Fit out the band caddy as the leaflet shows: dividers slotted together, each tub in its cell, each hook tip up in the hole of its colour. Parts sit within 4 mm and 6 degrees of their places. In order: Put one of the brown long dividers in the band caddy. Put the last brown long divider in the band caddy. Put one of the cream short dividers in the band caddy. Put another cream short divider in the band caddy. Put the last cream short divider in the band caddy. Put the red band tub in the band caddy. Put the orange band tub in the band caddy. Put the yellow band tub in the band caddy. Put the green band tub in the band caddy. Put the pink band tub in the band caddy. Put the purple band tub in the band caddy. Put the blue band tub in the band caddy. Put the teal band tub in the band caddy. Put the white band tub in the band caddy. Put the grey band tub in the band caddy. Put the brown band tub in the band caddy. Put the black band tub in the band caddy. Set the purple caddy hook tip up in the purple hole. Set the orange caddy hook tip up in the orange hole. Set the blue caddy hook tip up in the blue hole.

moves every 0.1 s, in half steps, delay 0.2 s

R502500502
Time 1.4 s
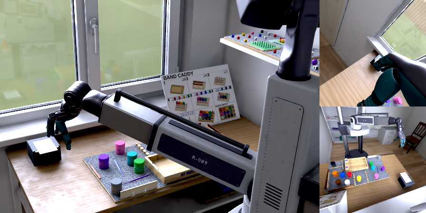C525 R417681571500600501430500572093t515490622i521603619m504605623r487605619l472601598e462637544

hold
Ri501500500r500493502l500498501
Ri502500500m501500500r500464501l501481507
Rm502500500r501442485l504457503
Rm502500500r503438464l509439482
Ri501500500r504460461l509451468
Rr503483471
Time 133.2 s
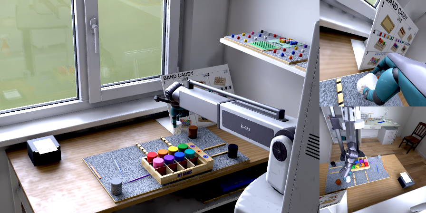C525 R526722695500600500532500595018t515519622i515571623m507532578r492530571l484530561e532671647

R478488373498520498500m500499496r500499496l500501498
R478498369498522498500
R478502369498522500500m500500497r500500496
R478502369498520500500
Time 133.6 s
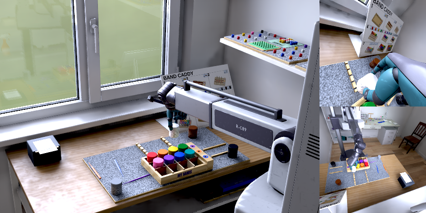C525 R521716669500600501546499589017t515519622i516571623m507531573r492528567l483531558e526663625

R478500371498520500500
R478500369498520500500m500501498r500501497
R476502371498520500500
R479504377496520499500
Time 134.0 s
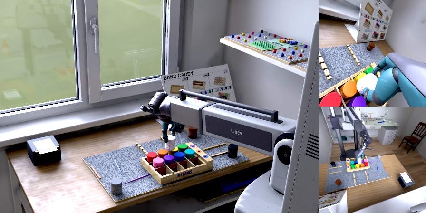C525 R516716641500600501559499580018t515519622i516571623m507531571r492528565l483531557e520663600

R483514404496518499500
R490522438498512500500
R495518471498506500500
hold
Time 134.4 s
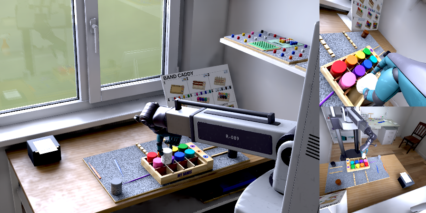C525 R512718617500600501570499572018t515519622i516571623m507532570r492529564l483531556e515663580

hold
R500500502
R500502502
R496512501
R493526503498500500500
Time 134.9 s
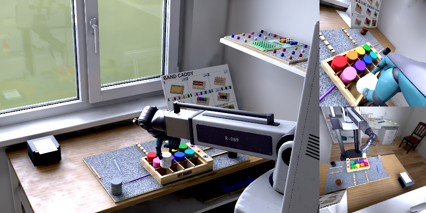C525 R512719615500600500571500571018t515519622i516571623m507532570r492529564l483531556e514665577

R495538503
R497544504
R500546502
R500544500t500512498i501489499r500500499
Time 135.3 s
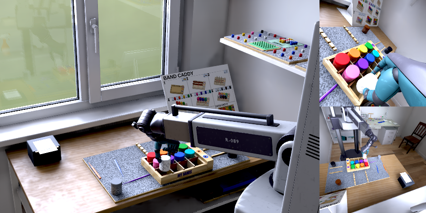C525 R511723615500600499571500571018t515519622i516571623m507532570r492529564l483531556e513669578

R500532502t500504500i500496500
R500518502t500499500i500500499r499500500l500500499
Ri500500499r499500500l500500499
Rt500499500i500501500r500500499l500500501
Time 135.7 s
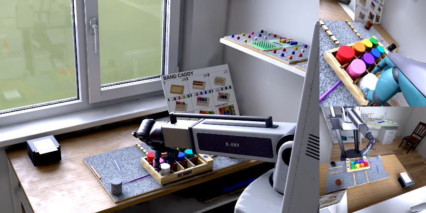C525 R511733615500600499571500571018t515519622i515572623m507532570r492529564l483531556e513677578

Rt500499500r501500500l500500501
Rt500497500i500503501
Rt500494500i500507500m500500504r500500503l500500502
Rt500496500i500507500m500501507l500500508
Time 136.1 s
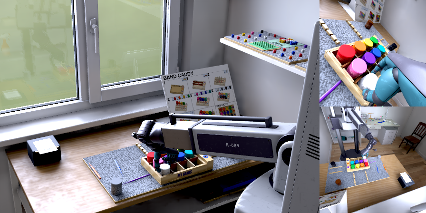C525 R511734615500600499571500571021t515517622i515574623m507532570r492529564l483531556e513677578

R500480500500498500500i500505500m499503512r499501509l500501510
R494458497500494500500i500503500l500500506
R462454482500486500500m500501505r499501504l500500505
R427466462500476500500m500501503r500501503l500500505
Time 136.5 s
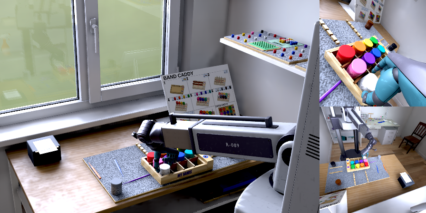C525 R511732615500600499570500571030t515512622i515581623m507533576r492529569l482531562e513676578

R408482453500472500500m500501503r500501503
R403494448500470500500r500501503
R399500447500470502500m500501503r499501502l501501502
R399500447500470502500
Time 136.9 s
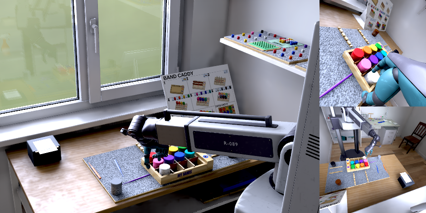C525 R497725608501600500559500581031t515512622i515582623m506535583r492531576l482531568e505670570

R401502448498470502500m500501502r500500501l500501501
R405508450498472502500
R431518465500478502500
R459528479500484502500m500500501
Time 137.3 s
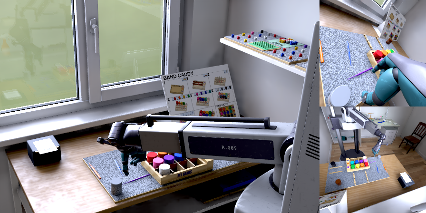C525 R475725596501600500539500592032t515512622i515582623m506536586r491532578l482532570e490670558

R481522491498490502500
hold
hold
hold
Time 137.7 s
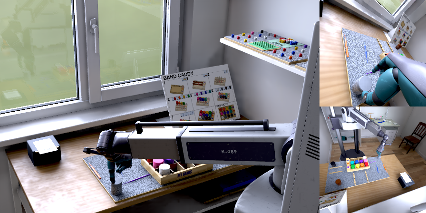C525 R464729590501600500527500596032t515512622i515582623m506536587r492531578l482532570e483674553

hold
hold
R503500505
hold
hold
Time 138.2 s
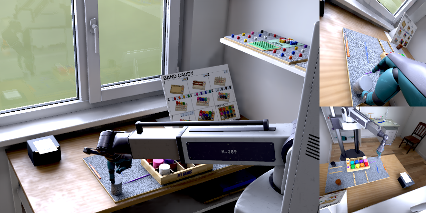C525 R464729590500600499526500596032t515512622i515582623m506536587r492531578l482532570e484674553

hold
R498512500
R496522497t500502500i500501500
R496526499t500505500i500497500
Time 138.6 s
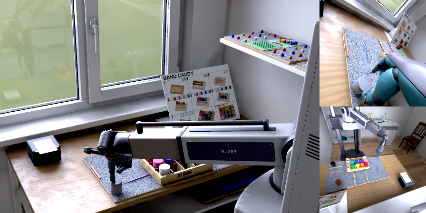C525 R465729590500600499526500596032t515512622i515582623m506536587r492531578l482532570e484674554

R500524502t500509500i500494500
R502516502t500511500i500491500
R500508502t500508500i500491500
R500504502t500501500i500499500
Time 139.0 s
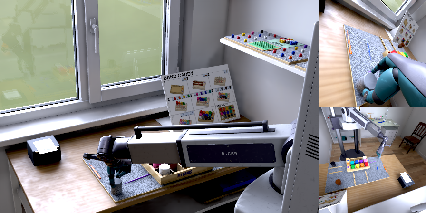C525 R464735590500600499526500596024t515518622i515578623m506536587r492531578l482532570e483678553

Rt500498499i500493499m500500499r500500499
Rt501504498i501487499m500498496r500499496l501500497
Rt501510497i501484498l502499496
R500496502t501513497i501488498m500498496r500499496
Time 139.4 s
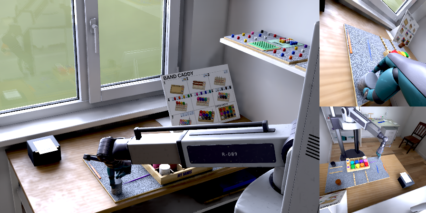C525 R464735590500600499526500596022t515519622i515574623m506536587r492531578l482532570e483679553

R502474502t501518496i501485497m500498496r500499496l502500496
R507450505m500498496r500499496l502500496
R528428517i502484498m500499496r500499496
R552418531t501516497m500499496r500499496l501499496
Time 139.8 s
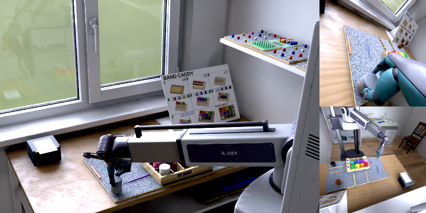C525 R464732590500600499526500596019t515519621i515572623m507534581r492530574l483531565e483677553

R580436545m500499496r500499496l500499496
R598464556m500499496r500499496
R604484559502502500500t501516496m500499496r500499496l500500498
R606496559m500499496r500500496l500501498
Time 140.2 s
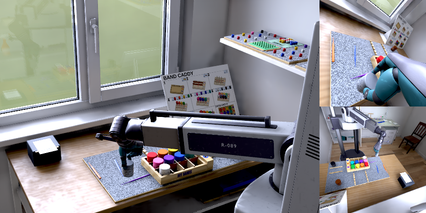C525 R475718596500600499526501596018t515519622i515572623m507532577r492529570l484530560e494664558

R608500560
R606502559m500500497r500500497
R604502559
R600502556m500501498r500500497
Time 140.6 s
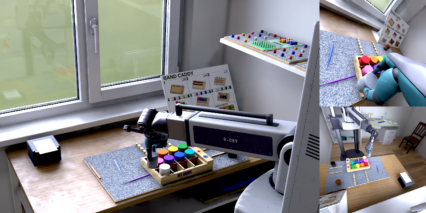C525 R501716610499600500527501596017t515519622i515572623m507531572r492528566l483531557e515662566

R576510544
R546520528
R522516514
R505506505
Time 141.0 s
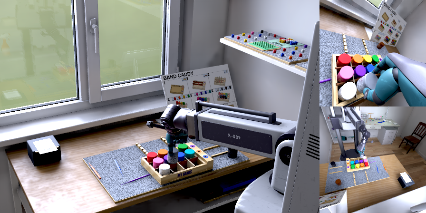C525 R520718620499600500527501596018t515519622i515572623m507532570r492528564l483531557e533662574

hold
hold
hold
hold
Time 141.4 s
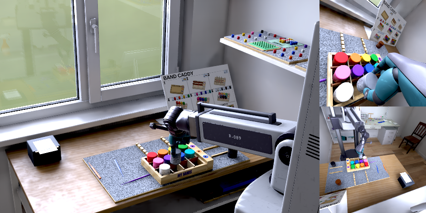C525 R521719621500600500527500596018t515519622i515572623m507532570r492528564l483531557e535664575

hold
R498500502
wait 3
R502512502
R502526502
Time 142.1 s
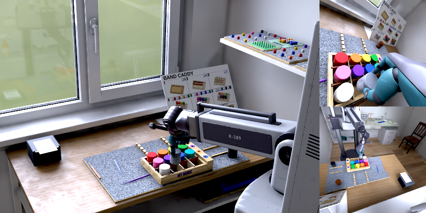C525 R521719621500600500527500596018t515519622i515572623m507532570r492528564l483531557e534664575

R502538502
R502544502
R500546502
R500544502t501512498i501487498
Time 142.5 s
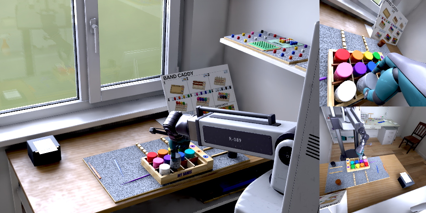C525 R521725621500600500527500596018t515519622i515572623m507532570r492528564l483531557e535668576

R500532502t500504500i500496500r500500499
R500520502t500499500i500501500r500500501
Rr499500500
Rt500499500i500501500r500500499
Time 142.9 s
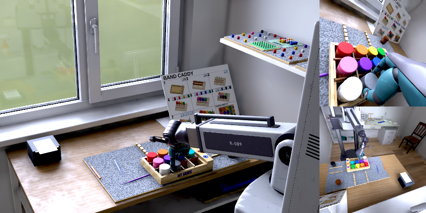C525 R522733621500600500527500596019t515519622i515573623m507532570r492528564l483531557e534676576

Ri500501500r500500499
Rt500497500i500503500
Rt500494500i500507500m500500504r500500503l500500503
Rt500493500i500508500m500501507l499500505
R502494502500498500500t500496500m500503512r499502507l499501510
R501470504500496500500t500499500r499501506l500500506
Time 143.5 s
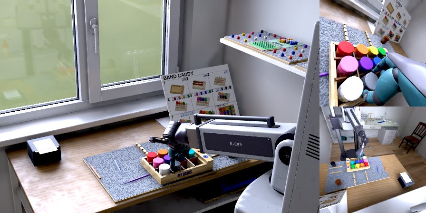C525 R521734621500600500527500596027t515514622i515579623m507532572r492528566l483531558e534676576

R503448517500492500500t500502500
R515444557500482500500m499501503r500501503l500500505
R527456597500472500500i500499500m499501503r500501503
R533476621500470500500r500501503
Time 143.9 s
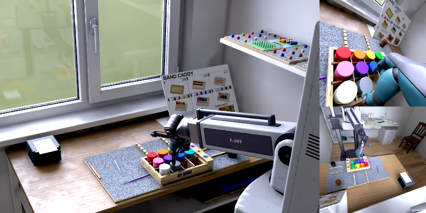C525 R522726624500600500522500598032t515512622i515583623m507535582r492529573l482531565e536671577

R535492625500470500500m500501503r500501503l501501502
R536498629502468500500l501501502
R536500629502468500500
R536502627502470500500l500501501
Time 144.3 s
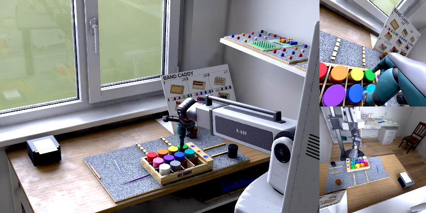C525 R530721649500600499499501600031t515513622i515582623m506536586r492531577l482531569e545666597

R538502630502470500500
R538502630502470500500
R536504629502468502500
R534510627502468502500
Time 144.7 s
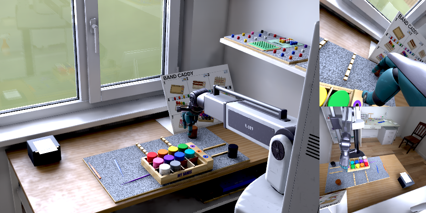C525 R538721677501600499476501597031t515513622i515582623m506536586r492531578l482532570e555667624

R532520615502472500500
R524536581502478500500
R513542547502484500500
R503528519500492500500
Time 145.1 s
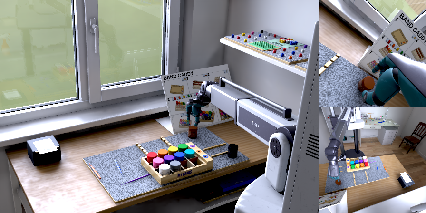C525 R545724702500600500455500590031t515513622i515582623m506536586r492531578l482532570e565669652

R499510504500498500500
hold
hold
hold
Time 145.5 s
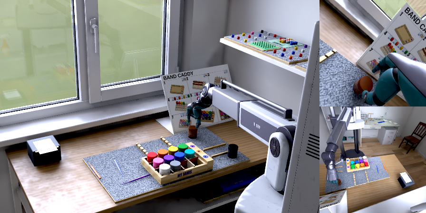C525 R546729706500600500451500587031t515513622i515582623m506536586r492531578l482532570e568675659

R500502500
R502514502
R504528503t500501500i500498500
R504530503500498500500t500505500i500495500
R502524502t501508500i500492500
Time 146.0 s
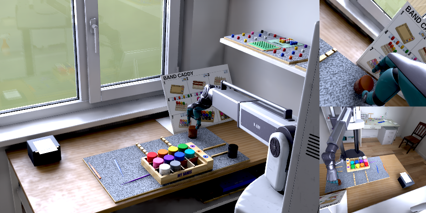C525 R546731706500600500451500587031t515513622i515582623m506536586r492531578l482532570e568676659

R500518500t501510500i500490500
R498510500t500508500i500495500
R498504500t500496500
Rt501502499i501492499m500499498r500499497l501500499
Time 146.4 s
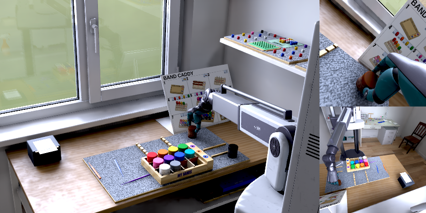C525 R547736706500600500450500587021t515520622i515575623m506536586r492531578l482532570e569681660

Rt501508497i501486498m500498496r500499496l501499496
Rt501513497i501486498m500498496r500499496l502499496
R500496500t501516497i501486498m500498496r500499496l502499496
R500474500500498500500t501516497i502486498m500498496r500499496l502499496
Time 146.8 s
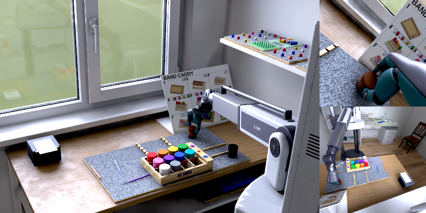C525 R547736706500600500450500587020t515518622i515571623m506535584r492531576l482532568e569681660

R499446494500492500500m500499496r500499496l501499496
R493426468500482500500i502485498m500499496r500499496l501499496
R487418439500474500500m500499496r500499496l500499496
R484436410500470500500m500499496r500499496l500500497
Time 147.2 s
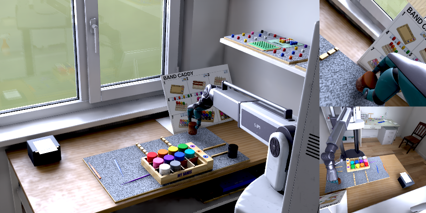C525 R547731705500600500448500585018t515519622i515572623m506533580r492530572l484531563e570676659

R481464390500468500500m500499496r500499496
R479484379498468500500m500499496r500499496l500501498
R479496377498468500500
R479500379498468500500m500500497r500500497
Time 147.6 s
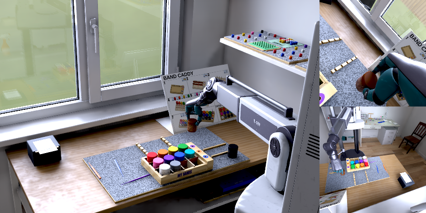C525 R544718688500600501431500572018t515519622i515572623m507532575r492528568l483530559e571665645

R477502379498468500500
R477502377498468502500
R479502377498468502500m500501498r500501498
R479502379498470500500
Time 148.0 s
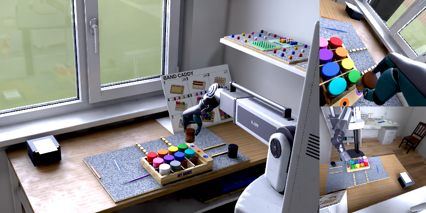C525 R539717658500600501415500552018t515519622i515572623m507532571r492528565l483531557e571663625

R480504385498470500500
R484512412498476500500
R491520444498482500500
R494516473
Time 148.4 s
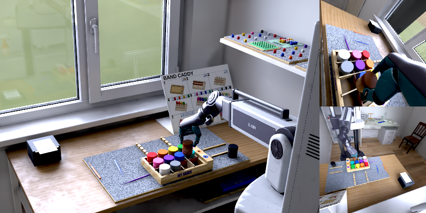C525 R534717633500600501405500532018t515519622i515572623m507533570r493529565l483531557e570663605

hold
hold
hold
R497512504
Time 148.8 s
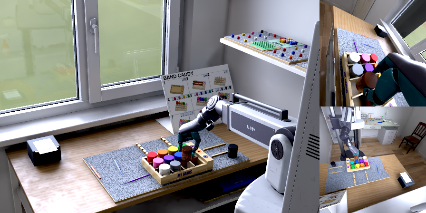C525 R533720627500600501404500527018t515519622i515572623m507533570r493529565l483531557e569665600

R497524506
R497536506
R499544504
R500546502
